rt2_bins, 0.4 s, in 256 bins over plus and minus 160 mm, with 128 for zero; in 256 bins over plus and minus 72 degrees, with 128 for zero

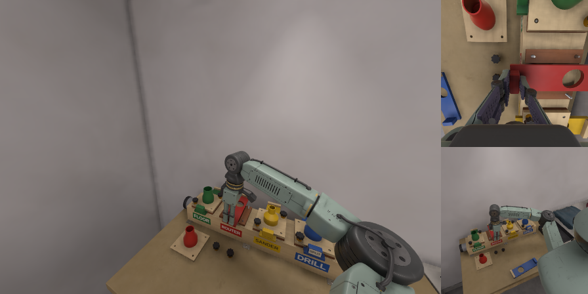R 690 225 125, 0 10 -100, 100 1 0, 17. Base. Camera 240 41 569, 85 43 -29, 45 -89 0

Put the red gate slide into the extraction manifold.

0 128 126 122 127 127 128 231 128 128 128
